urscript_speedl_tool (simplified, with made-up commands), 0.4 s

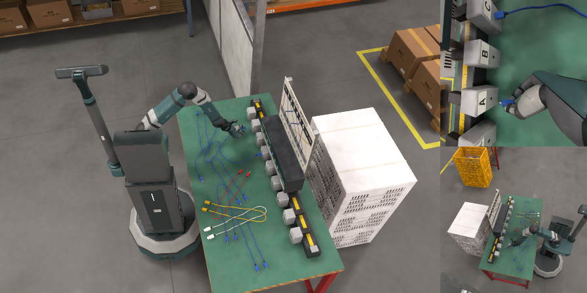R 110 1830 1529, 63 34 69, 12 84 -53, 1, tips 16 36 124, 16 58 125, 7 45 63. Base. Camera 1874, -2 80 60, 100 2 0

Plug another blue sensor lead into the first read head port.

speedl(in_tool([0.004, 0.015, 0.019, -0.01, 0.01, 0.01]), a=5)
rq_move(255)
set_thumb([-0.004, -0.042, 0.025])
set_index([-0.010, 0.040, 0.027])
set_middle([0.000, 0.002, -0.002])
set_base([0.000, 0.000, 0.000])
